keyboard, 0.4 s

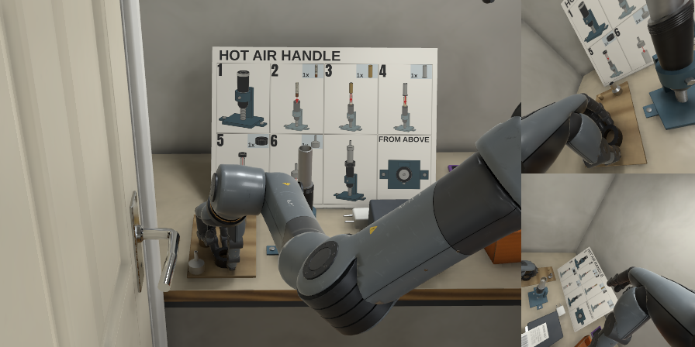R 292 433 1255, 0 100 0, -55 0 84, 96, tips 17 -13 122, 29 106 123, 6 107 125, -18 107 121. L -64 884 1193, 0 100 1, 38 1 -93, 36, tips 16 -20 124, 26 -72 125, 6 -73 125, -13 -40 66. Camera 909, 0 52 85, 100 1 0

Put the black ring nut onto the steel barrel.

L> x17 thumb 1 -9 -3 index 1 4 -2 middle 0 3 -2 ring 0 -1 -2
